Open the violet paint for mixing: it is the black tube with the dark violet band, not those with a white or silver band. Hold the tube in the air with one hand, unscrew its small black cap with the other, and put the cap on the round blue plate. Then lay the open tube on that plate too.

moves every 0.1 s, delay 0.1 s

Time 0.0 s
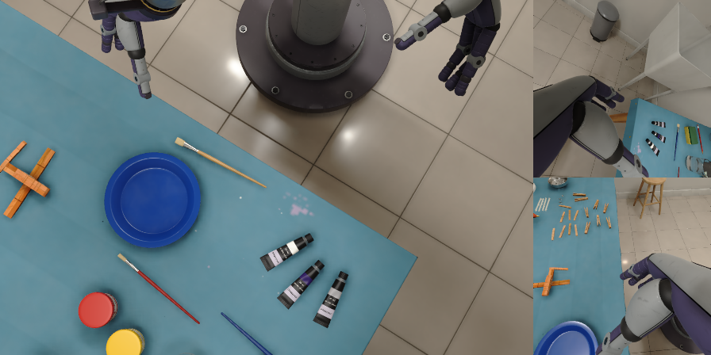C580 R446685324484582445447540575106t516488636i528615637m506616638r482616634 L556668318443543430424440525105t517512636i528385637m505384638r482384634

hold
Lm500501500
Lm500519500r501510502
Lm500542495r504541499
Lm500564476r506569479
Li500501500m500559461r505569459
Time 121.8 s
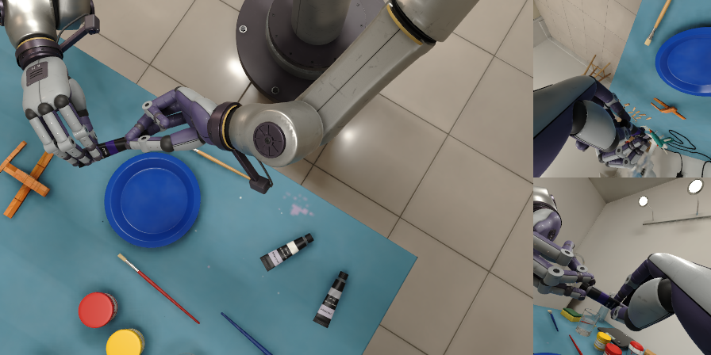C580 R434685290540550423509414449002t516539637i523558638m505557638r488555633 L450684295406517471514442420000t515456635i524432639m505452633r489472571

Lt507486495i498517494m500499501
Lt507483494i498519493m500501500
L500500500501500500500t507487496i499517494m500499501
L500500500504499501500
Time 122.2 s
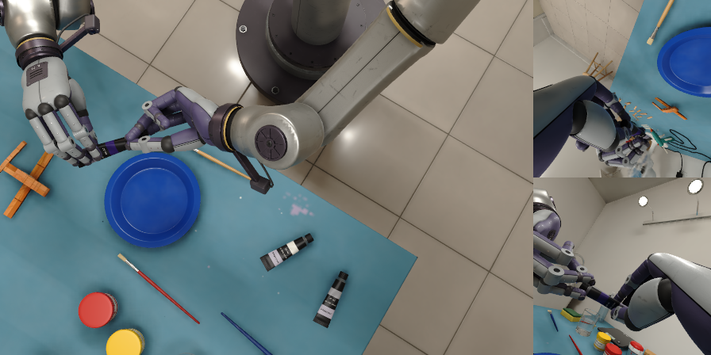C580 R434685290540550423509414449002t516539637i523558638m506557638r488555633 L450684295406517472514443419000t516457636i524432639m506452633r489472571

L500501499507499502500t506485494m500499500
L500501499508498503500t506486494
L500500499508498503500t506485494
Rt499525490m500497498 L500500500505499502500
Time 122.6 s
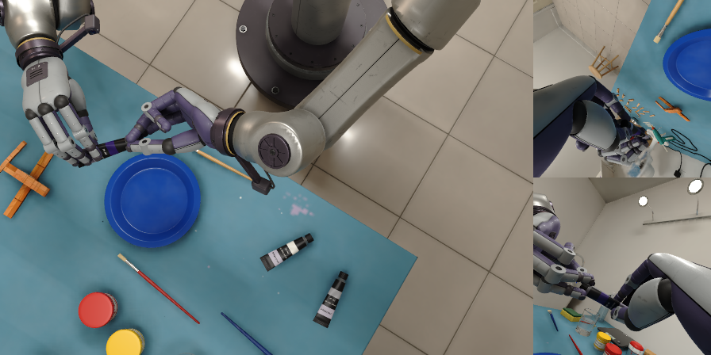C580 R434685290540550423509414449002t516539637i523558638m505557638r488555633 L450684295406517471518452414000t516457636i524432639m505451633r489472571

Lt506482493i498519493m500501499
Lt507480492i498520492m500503499
Lt508479491i498521491
L501500500501500500500t508480492i498518493m500502499
L501501501504499501500t507482494i498517494m500500499
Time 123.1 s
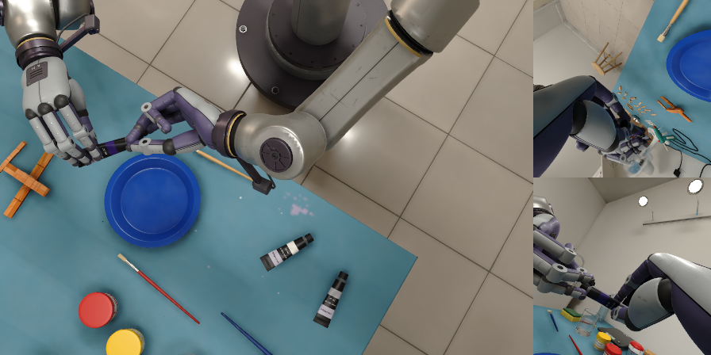C580 R434685290540550423509414449002t516539637i523558638m506557638r488555633 L450684295406517471518454413000t516457636i524433638m506453633r489472571

L501502501509498503500t507484494i499516494m500499500
L501502501518497506500t507485495
L501502501527496509500t508486495i499515495
L501501501532495510500t508487496
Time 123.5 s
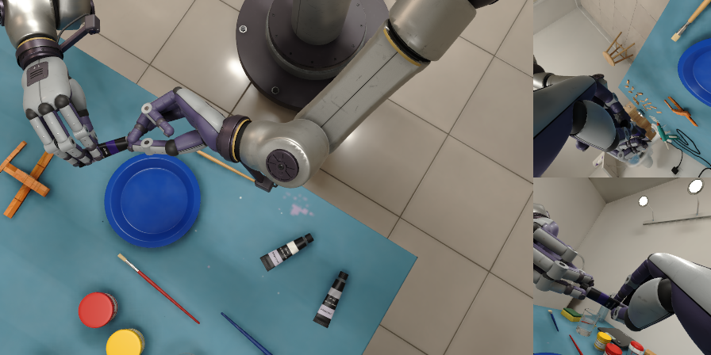C580 R434685290540550423509414449003t516539637i523558638m505557638r488556633 L450685295406517471525479406000t515457636i524433638m505451633r489472571

L501501501533494510500
L501502501533494510500t507487495i499516494m500499500
L500502501530495510500t508487495m500499501
L500501500519497507500
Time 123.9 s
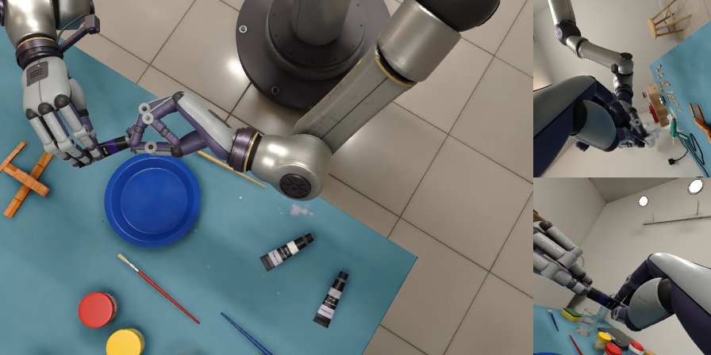C580 R434685290540550423509414449003t516539637i523558638m506558638r488556633 L450686295406517471532527409000t516458636i524433638m505451633r489472571

Li499514495
hold
hold
L500500501501500500500t503493498i499507498
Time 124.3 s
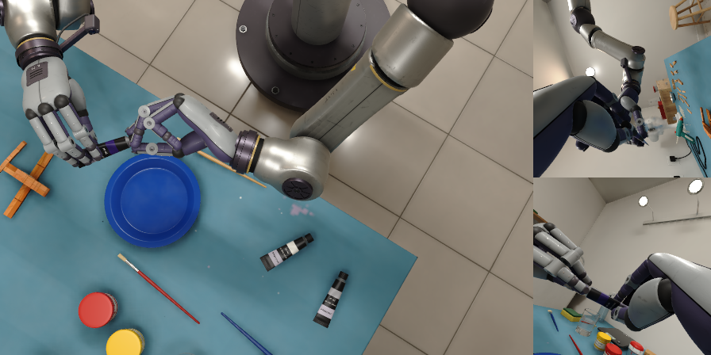C580 R434685290540550423509414449002t516539637i523558638m506557638r488556633 L450686295406517472533533412000t517458636i524433638m506451633r489472571

Rr501493497 Lt499500500i500501500
Lt500501500i500499500m500499500
Lt500501500i500498500m500498500
Lt501502500i500498500m500497500
